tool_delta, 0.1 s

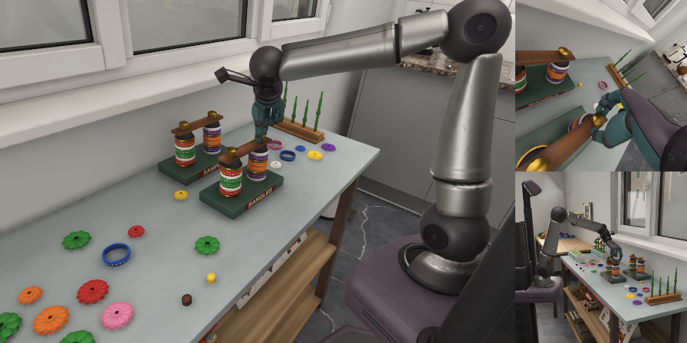R 36 375 788, 0 100 0, 15 0 99, 33, tips 15 23 124, 24 71 125, 6 71 125, -10 40 66, -21 39 60. Base. Camera 536, 4 53 85, 100 -8 0

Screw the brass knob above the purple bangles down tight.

R500498503500500494488t501511498i499494499m500494498r500500499l500500499 B500500500
